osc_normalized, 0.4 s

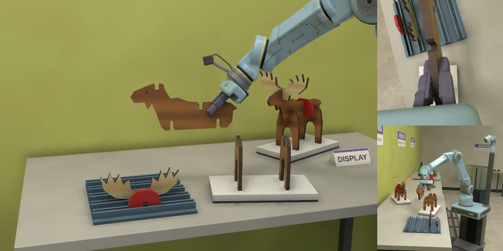R 668 -88 215, 61 35 -71, 51 -86 0, 8. Base. Camera 254 1091 478, 36 -90 -24, -93 -37 0

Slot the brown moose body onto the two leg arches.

[-0.555, -0.117, 0.091, -0.010, 0.000, -0.096, 0.99, 0.000, 0.000, 0.000]
